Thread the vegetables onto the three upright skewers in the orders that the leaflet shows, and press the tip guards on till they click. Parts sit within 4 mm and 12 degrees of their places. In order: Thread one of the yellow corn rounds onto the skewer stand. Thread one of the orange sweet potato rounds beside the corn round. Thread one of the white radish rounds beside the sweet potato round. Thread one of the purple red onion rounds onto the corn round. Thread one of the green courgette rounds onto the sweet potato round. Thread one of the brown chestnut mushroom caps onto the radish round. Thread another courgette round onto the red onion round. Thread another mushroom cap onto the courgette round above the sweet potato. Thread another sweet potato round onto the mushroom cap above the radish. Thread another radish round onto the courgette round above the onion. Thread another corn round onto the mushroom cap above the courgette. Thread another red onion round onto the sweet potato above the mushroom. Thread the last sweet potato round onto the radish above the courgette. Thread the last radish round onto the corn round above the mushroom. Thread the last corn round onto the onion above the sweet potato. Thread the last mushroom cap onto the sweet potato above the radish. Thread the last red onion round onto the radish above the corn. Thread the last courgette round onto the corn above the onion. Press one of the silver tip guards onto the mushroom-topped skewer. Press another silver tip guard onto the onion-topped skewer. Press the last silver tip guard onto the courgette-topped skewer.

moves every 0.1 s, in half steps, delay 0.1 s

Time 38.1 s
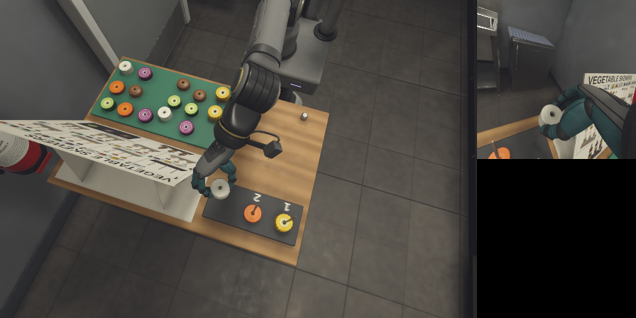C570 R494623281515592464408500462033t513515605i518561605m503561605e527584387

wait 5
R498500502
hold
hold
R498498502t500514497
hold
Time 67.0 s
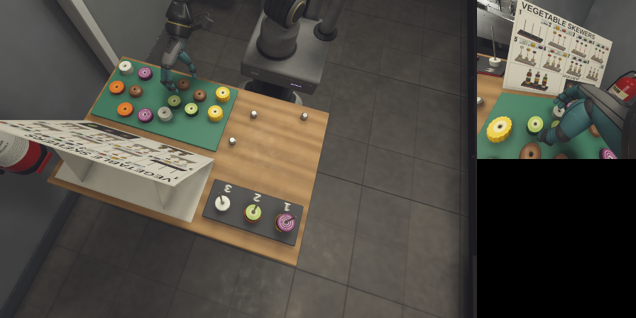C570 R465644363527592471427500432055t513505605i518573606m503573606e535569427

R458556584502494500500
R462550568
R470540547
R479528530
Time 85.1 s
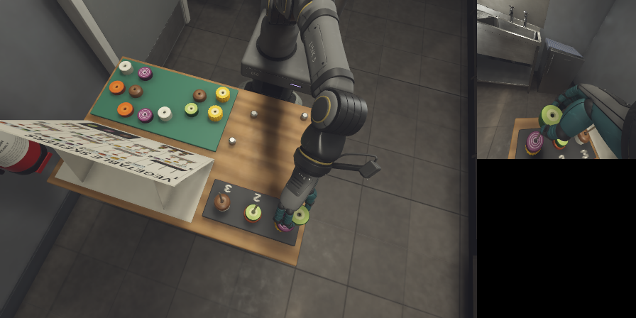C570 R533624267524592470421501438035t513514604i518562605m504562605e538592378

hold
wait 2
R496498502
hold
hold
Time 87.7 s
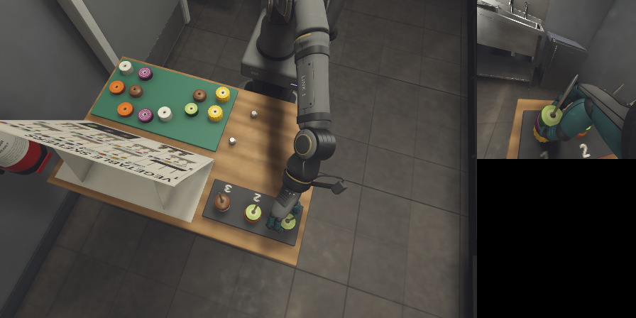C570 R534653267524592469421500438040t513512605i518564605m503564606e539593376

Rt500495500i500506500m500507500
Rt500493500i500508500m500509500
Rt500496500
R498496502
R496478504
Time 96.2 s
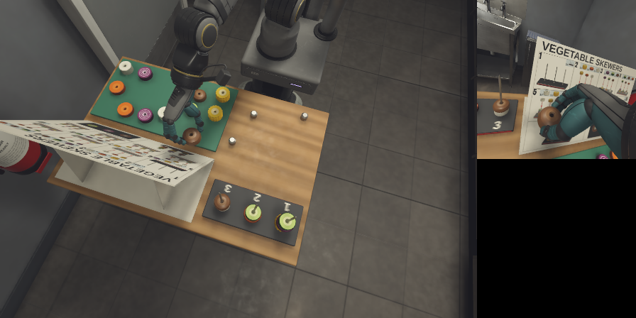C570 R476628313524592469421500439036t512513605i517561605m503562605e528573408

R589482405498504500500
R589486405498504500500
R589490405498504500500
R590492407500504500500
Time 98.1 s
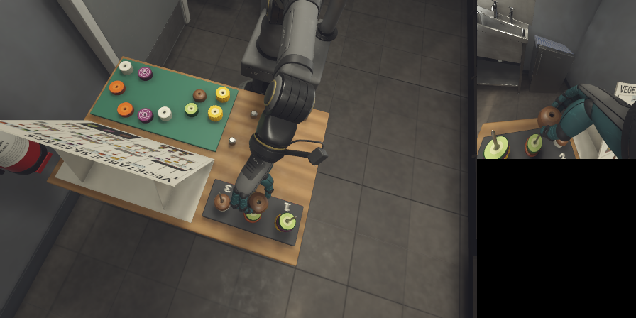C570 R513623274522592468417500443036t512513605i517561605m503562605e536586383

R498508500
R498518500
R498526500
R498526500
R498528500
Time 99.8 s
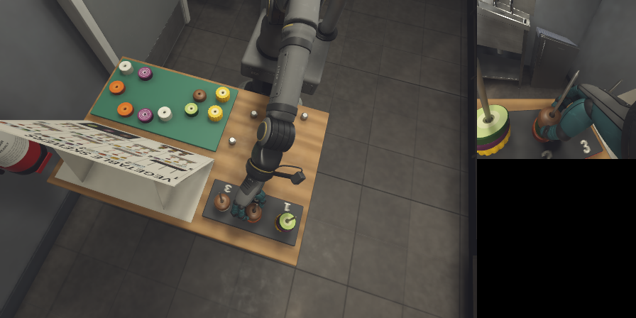C570 R513655274522592468418500443037t512513605i517562605m503562605e538590379

Rt500498500i500502500m500502500
Rt500498500i500502500m500502500
Rt500495500i500506500m500506500
Rt500493500i500510500m500509500
Rt500496500i500508500
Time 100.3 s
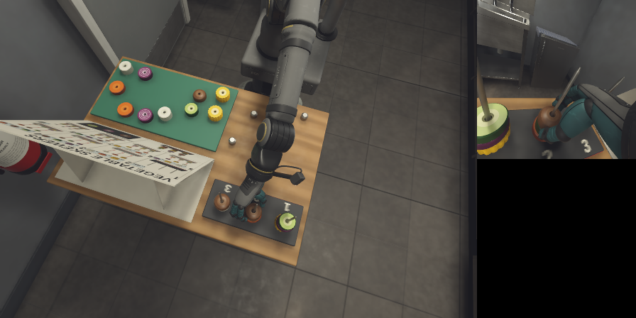C570 R513656274522592468418500443045t512509605i517566605m503566605e538590379

hold
R498490502
R498470504
R500448520
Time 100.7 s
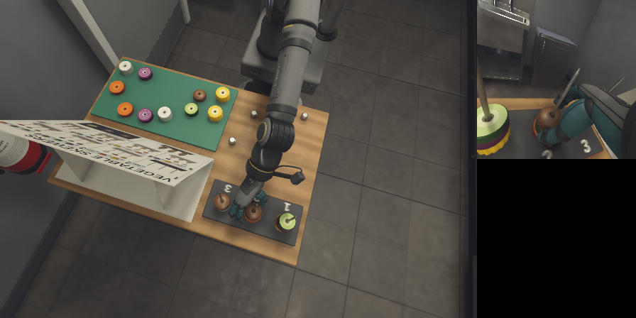C570 R513655274522592468418500443056t512505605i518574605m503573605e538590379

R509434549
R506436580t500498500i500502500m500502500
R490448601502502500500
R462464608502504500500
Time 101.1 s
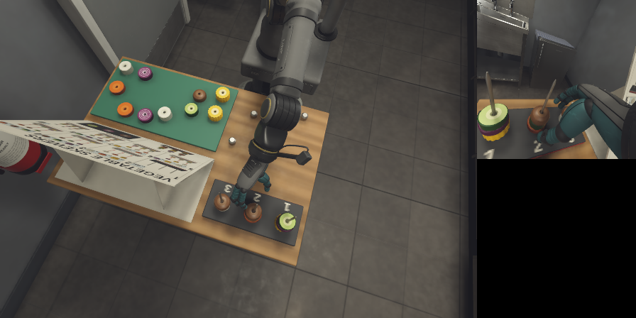C570 R514644283522592467417499444058t512504605i518575605m503574605e539582388

R438480604502506500500
R419490598502508500500
R406496591502508500500
R402500588502508500500
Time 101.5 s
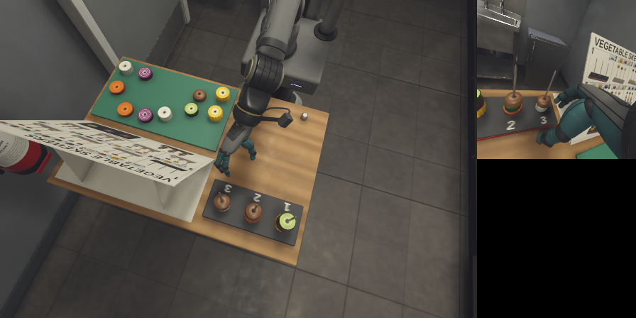C570 R503640302521592467415500447060t512503605i518575605m503575605e537574403

R400502584500510500500
R399504580500510500500
R397504578500510500500
R395504576502510500500
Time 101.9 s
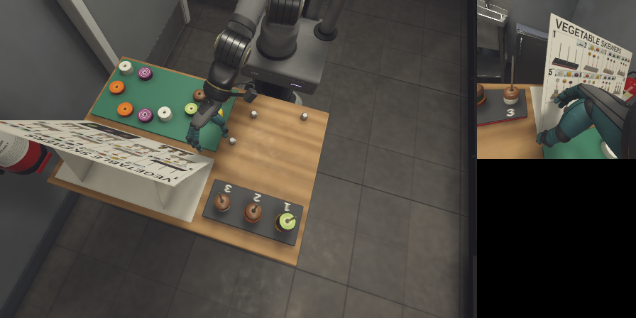C570 R485641317519592465412500452060t512503605i518575605m503575605e534571412

R395504578502510500500
R397504578502508500500
R397504578500508500500
R397504576500508500500
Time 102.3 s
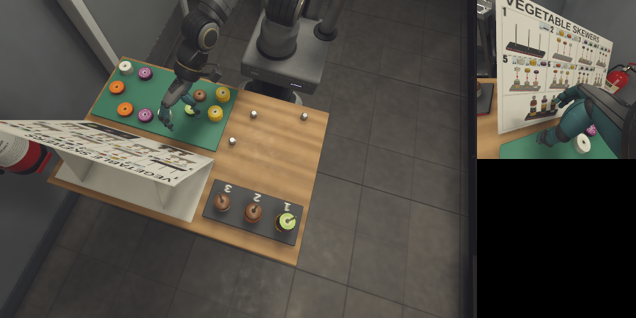C570 R467641331517592465410500457060t512503605i518575605m503575605e531571415

R397506576500510500500
R397508578500510500500
R397508578500510502500
R397510578500510500500
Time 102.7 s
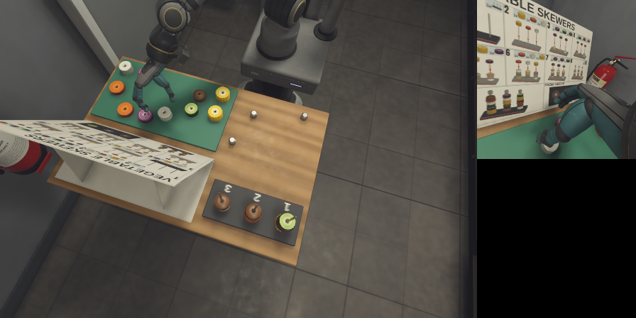C570 R450642344515592464408500462060t512503605i518575605m503575605e526572414

R397514576502510500500
R397518576500510500500
R399522576500508502500
R401526576500508502500
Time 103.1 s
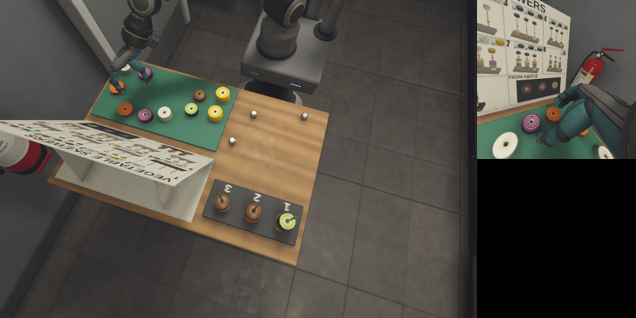C570 R430645359513592463405501468060t512503605i518575605m503575605e518575413

R403532576500510502500
R408538569500510500500
R421540560500508500500
R440536546
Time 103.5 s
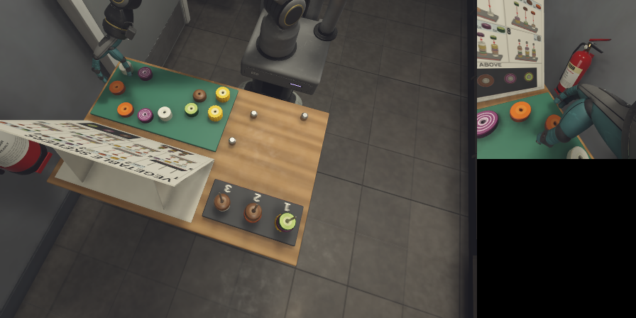C570 R412651373511592462404501473060t512503605i518575605m503575605e506581412

R459528530
R475518516500502502500
R491510507
hold
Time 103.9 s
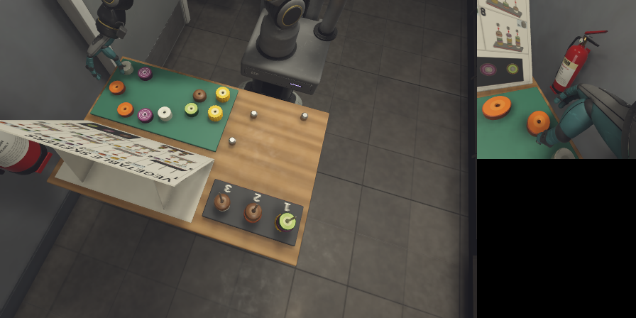C570 R405656378511592462403501474060t512503605i518575605m503575605e498586413

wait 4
R500500498
R502500496
hold
hold
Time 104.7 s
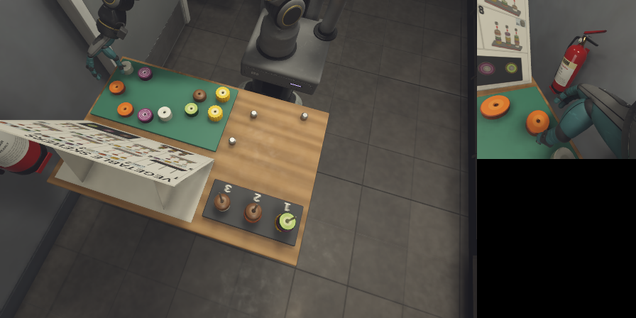C570 R405656379510592462403500475060t512503605i518575605m503575605e498586413

hold
R501510492
R504524483
R506538477
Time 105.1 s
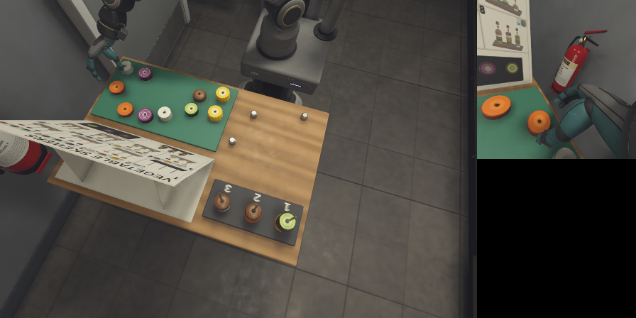C570 R405657378510592462403500474060t512503605i518575605m503575605e498586413

R506542479t500501500i500497500m500497500
R503538486t500504500i500495500m500495500
R501532494i500495500
Ri500495500m500495500
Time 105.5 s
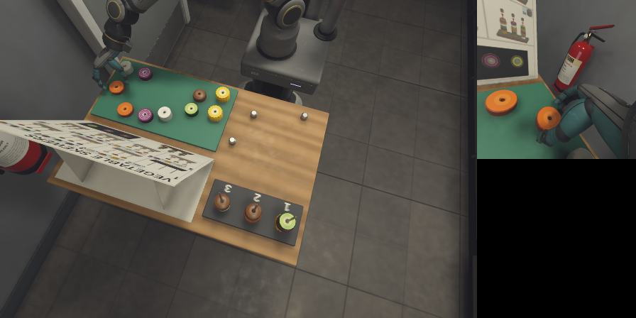C570 R406664375510592462403500474056t512504605i518573605m503573605e496588412

R502508500t500503500i500495500m500495500
Rt500503500i500495500m500495500
Rt500504500i500495500m500495500
Rt500499500i501500500m500495500
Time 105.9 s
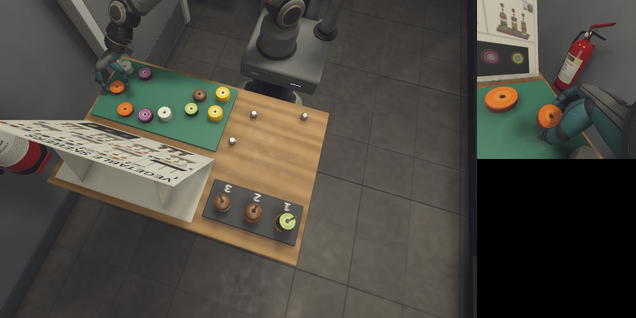C570 R406666375510592462403500474046t512508605i518567605m503567605e495588412

Ri500501500m500495500
Rt501500500i500499500m501500500
Rt501507500i500496500m500500499
Rt501513499i500492499m500499499
R500496498t500515498i500491498m500497499
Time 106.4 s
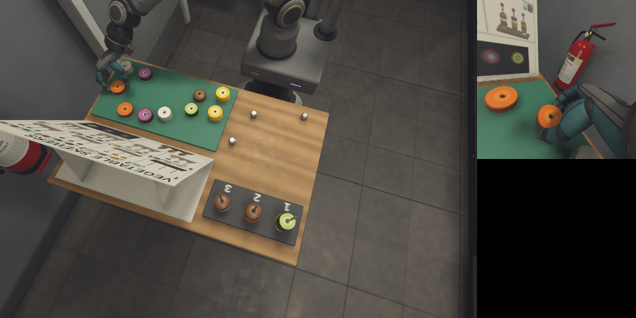C570 R406666375510592462403500474044t513508605i518565605m504565605e495588412

R500476498m500496500
R503452494t500514498i499490498m500494499
R524428480500496500500i499490499
R550420461500492500500m500494499
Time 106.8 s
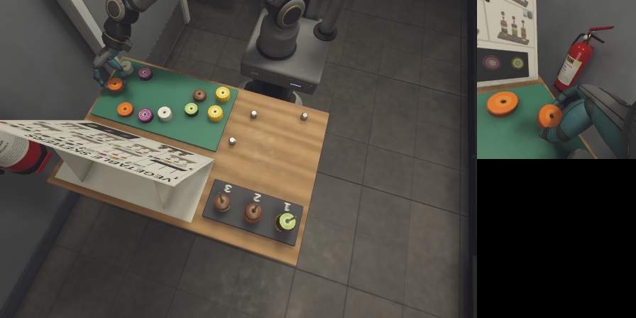C570 R407661374510592462403500474042t512510604i518565605m503564605e497587412

R577424444500490500500
R592436433500488498500
R600448428500488498500
R601456426500488498500
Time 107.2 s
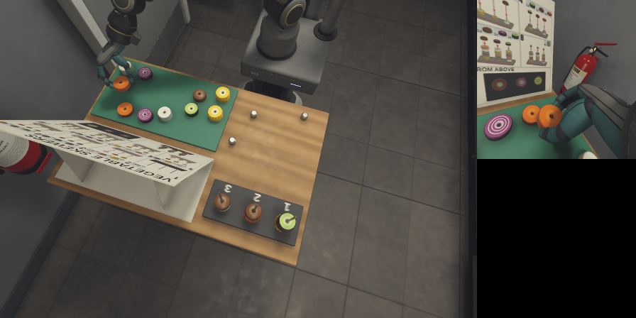C570 R420648364512592463405500469041t512510604i518564605m503564605e508579411

R603460426500488500500
R605464424500488500500
R605466424500486500500
R605468424500486498500
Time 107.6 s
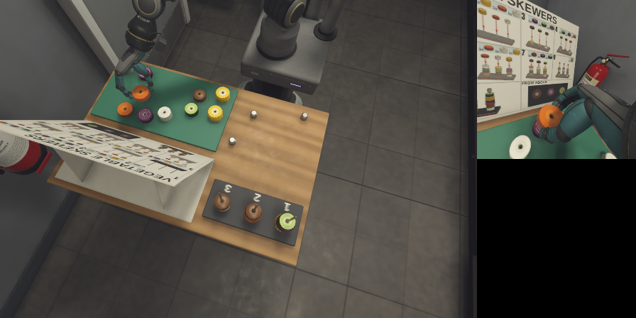C570 R439641350514592464408499462041t512510604i518564605m503564605e520574413

R603468424500488498500
R605468424502488498500
R605466424500488500500
R605466424500488500500
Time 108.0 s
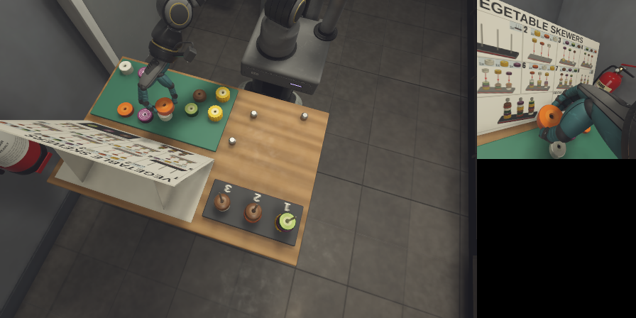C570 R458635337518592465411500455041t512510604i518564605m503564605e528571416

R603468422500490500500
R601468418500492498500
R596470412
R592470409
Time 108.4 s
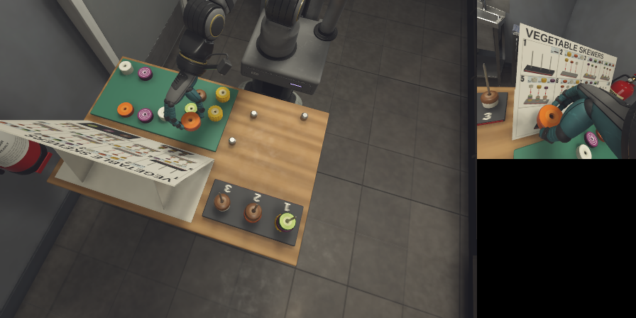C570 R475630324519592466413500450041t512510604i518564605m503564605e533570416

R585474401
R576476394
R559480386
R541486380
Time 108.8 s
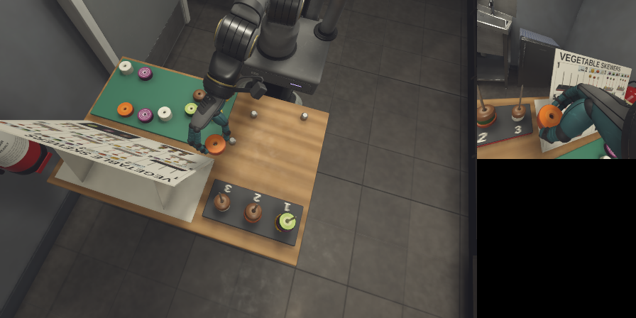C570 R492625304520592467414500449041t512510604i518564605m503564605e533572409

R517492386
R496500400
R485502427
R483502453
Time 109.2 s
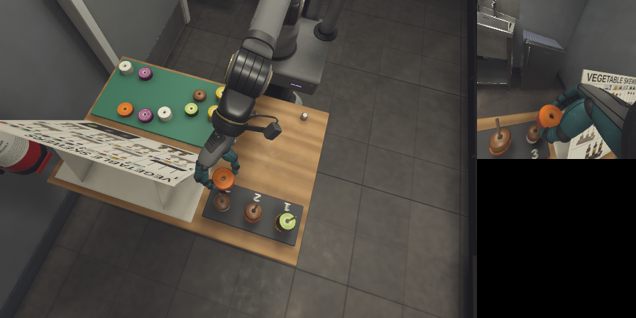C570 R495624284520592467414501449041t512510604i518564605m503564605e531580392

R488500479
R493500493
hold
hold
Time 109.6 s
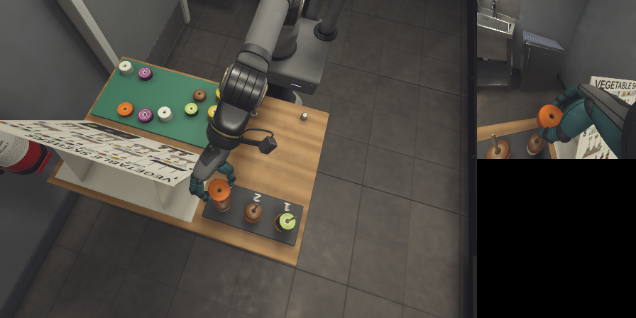C570 R493624280520592466414500449041t512510604i518564605m503564605e529584386

hold
hold
hold
R498498502
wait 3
R500510500
R500520500
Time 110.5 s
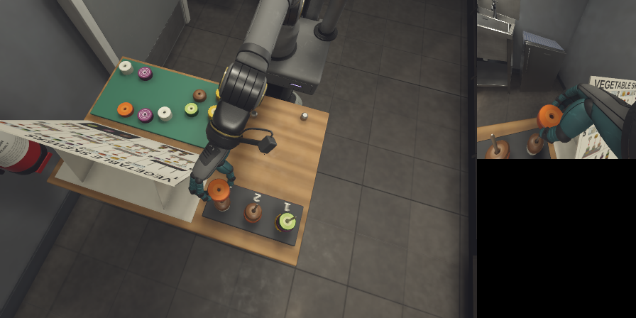C570 R493624280520592466414500449041t512510604i518564605m503564605e529584386

R500528500
R500530500
R500538500
R500550500
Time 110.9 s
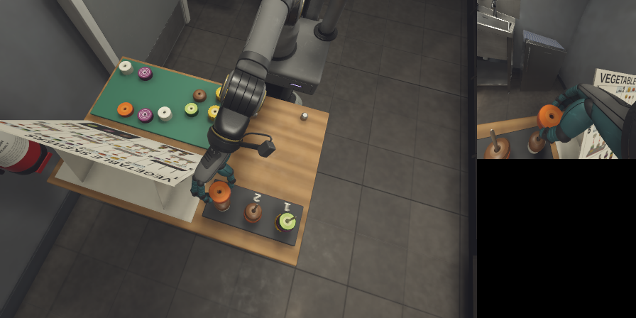C570 R493629280520592466414500449041t512510604i518564605m503564605e530584386

R498570500
R498588500t502514499
R498590500
R500580500
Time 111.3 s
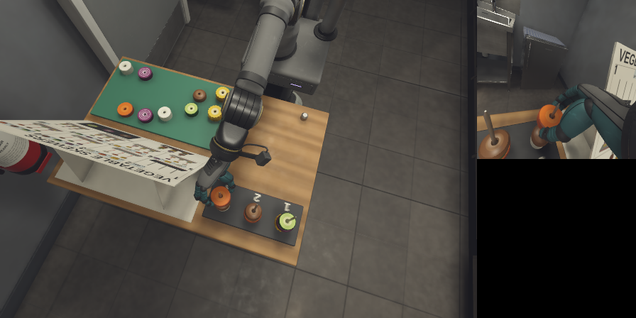C570 R493642280520592466414500449041t513510604i518564605m503563605e530585385

R500558500
R500542500t501511499i500493499m500496499
R500524500t500504500i500498500m500499500
R500512500t500499500i500501500m500501500
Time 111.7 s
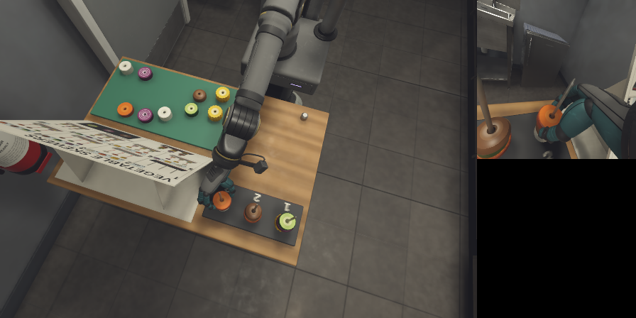C570 R493653280520592466414500449042t513510605i518564605m503563605e530587382

Rt500499500i500501500m500501500
Rt500498500i500502500m500502500
Rt500498500i500502500m500502500
Rt500495500i500507500m500508500
Rt500494500i500509500m500510500
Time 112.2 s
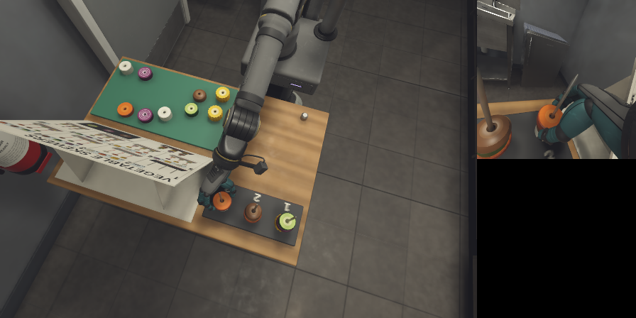C570 R493654280520592466414500449047t513507605i518567606m503566605e530588382

Rt500497500
R498496502
R498480504
R501458510
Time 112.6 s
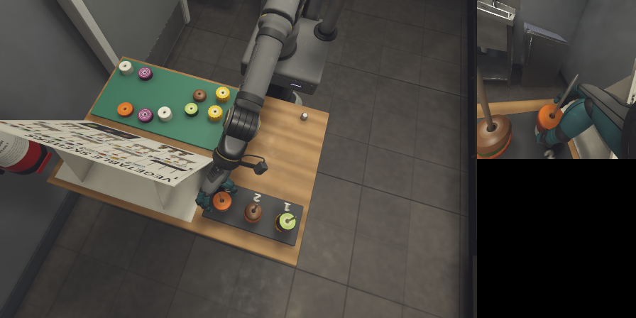C570 R493654280520592466414500449060t513503605i518575606m503575605e530588382

R512446539
R523444576t500501500i500499500m501498500
R532452607m501499500
R534460619t500506500i500497500m500498500
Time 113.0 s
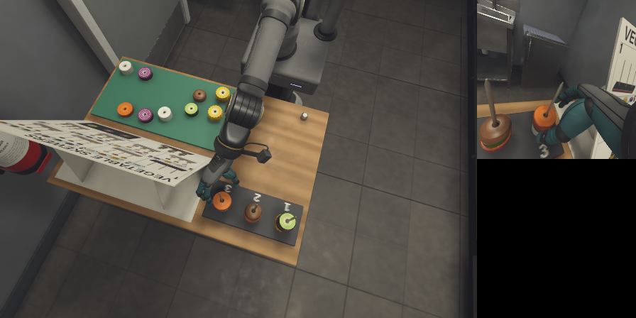C570 R494647284520592466414500449061t513503605i518576606m503576605e532582389

R520466623502504500500t500503500i500497500m500497500
R500468623502508500500t500503500m500498500
R463470612502512500500t500500499
R431472597502514500500t500503500i500498500m500499500
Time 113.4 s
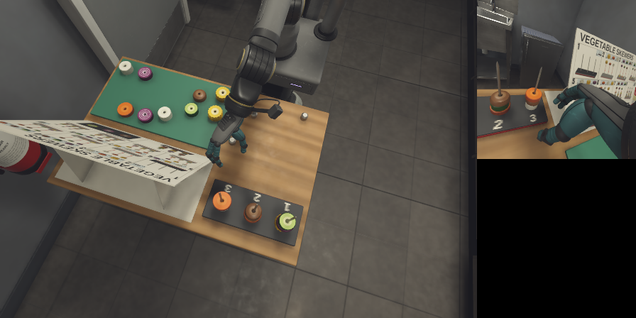C570 R499639308519592465413499451054t513506605i518573605m504573605e536572409

R401476582502514500500t500508500i500494500m500497500
R390478573502514500500t500499500i500499500m500499500
R386478567502514500500t500498500i500501500
R384478563502516500500t500496500i500503500
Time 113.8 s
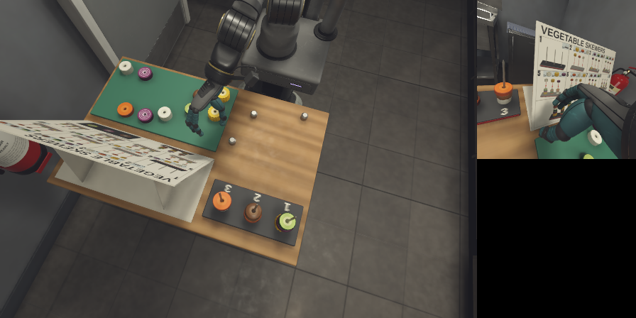C570 R485634324516592464409500458046t513511605i518569606m504571605e536570420

R382482564502516500500
R384486565500514500500
R386490571500514500500
R391496575500514500500
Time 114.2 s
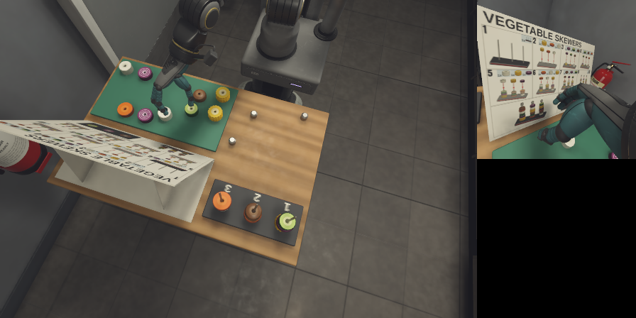C570 R464631336513592463406500467052t513507605i518571606m504571605e533570420

R395502582500516502500
R402510588500514502500
R409516595500512502500
R417524600500510500500
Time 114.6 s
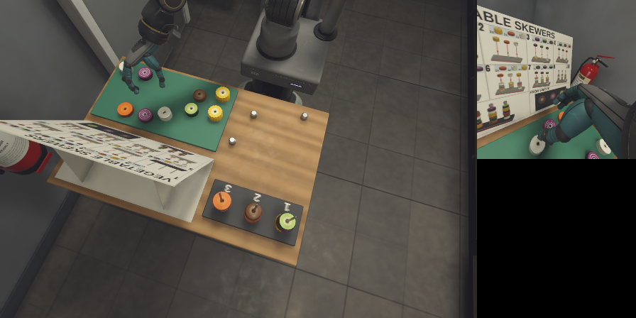C570 R445631350510592462403500476052t513507605i518572606m504571605e530571417

R426532604
R432540607
R434546607
R434550605
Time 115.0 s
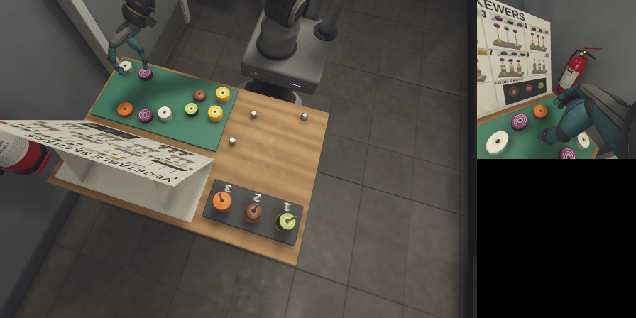C570 R431636369508592461402500480052t513507605i518572606m504571605e524572416

R433556599
R433562593
R435562581
R442558566
